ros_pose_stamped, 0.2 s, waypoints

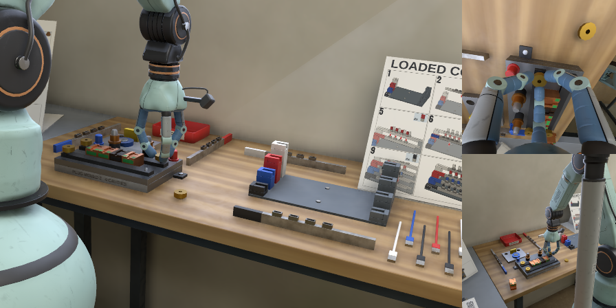R 382 -25 58, 1 0 -100, -93 36 -1, 21, tips 0 -18 147, 17 9 147, -16 10 147. Base. Camera -483 -500 381, 89 34 -31, 37 -92 7
pose: {position: {x: 0.3820, y: -0.0246, z: 0.0582}, orientation: {x: -0.564, y: 0.826, z: -0.001, w: 0.004}}
gripper: {position: 0.0206}
thumb: {thumb_x: 0.0000, thumb_y: -0.0179, thumb_z: 0.1467}
index: {index_x: 0.0166, index_y: 0.0087, index_z: 0.1472}
middle: {middle_x: -0.0155, middle_y: 0.0098, middle_z: 0.1471}
base: {forward: 0.0000, left: 0.0000, turn_left: 0.000}

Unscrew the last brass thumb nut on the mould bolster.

pose: {position: {x: 0.3820, y: -0.0247, z: 0.0662}, orientation: {x: -0.380, y: 0.925, z: -0.002, w: 0.004}}
gripper: {position: 0.0267}
thumb: {thumb_x: 0.0000, thumb_y: -0.0219, thumb_z: 0.1457}
index: {index_x: 0.0196, index_y: 0.0107, index_z: 0.1462}
middle: {middle_x: -0.0185, middle_y: 0.0118, middle_z: 0.1461}
